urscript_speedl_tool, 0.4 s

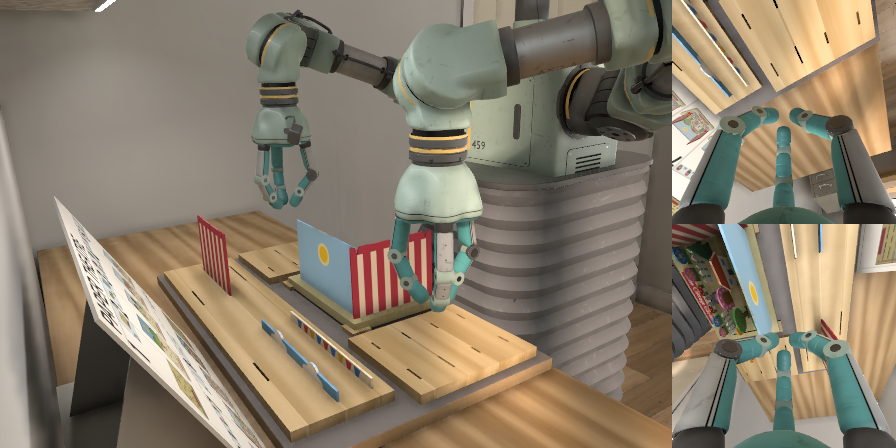R -93 207 859, -2 100 0, -98 -2 19, 15, tips 0 -15 146, 13 8 146, -13 8 147. L 101 251 558, -1 100 0, 86 1 50, 16, tips 0 16 147, 14 -8 147, -14 -8 146. Base. Camera 408, -1 28 96, 100 4 0

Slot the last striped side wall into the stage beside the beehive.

speedl(in_tool([-0.066, 0.218, 0.030, -0.06, 0.04, -1.11]), a=5) # right
rq_move(228) # right
set_thumb([0.000, 0.000, 0.000]) # right
set_index([0.000, 0.000, 0.000]) # right
set_middle([0.000, 0.000, 0.000]) # right
speedl(in_tool([0.000, 0.000, 0.000, 0.00, 0.00, 0.00]), a=5) # left
rq_move(227) # left
set_thumb([0.000, 0.000, 0.000]) # left
set_index([0.000, 0.000, 0.000]) # left
set_middle([0.000, 0.000, 0.000]) # left
set_base([0.000, 0.000, 0.000])
